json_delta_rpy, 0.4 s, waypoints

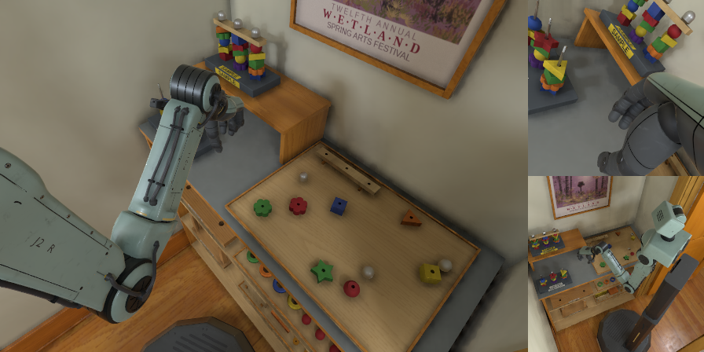R 530 38 166, 1 1 -100, 99 16 1, 47, tips 19 23 149, 31 89 150, 8 90 149, -13 48 79. Base. Camera 55 -283 678, 59 25 -76, 39 -92 0

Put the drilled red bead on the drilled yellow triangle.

{"arm": {"position": {"x": -60.9, "y": -130.4, "z": -25.4}, "rotation": {"roll": -0.3, "pitch": 0.4, "yaw": 2.9}, "thumb": {"thumb_x": 0.0, "thumb_y": 0.2, "thumb_z": -0.1}, "index": {"index_x": 0.1, "index_y": 0.2, "index_z": -0.2}, "middle": {"middle_x": 0.2, "middle_y": 0.3, "middle_z": 0.0}, "ring": {"ring_x": 0.0, "ring_y": 0.0, "ring_z": 0.1}}, "base": {"forward": 0.2, "left": 0.0, "turn_left": 0.0}}
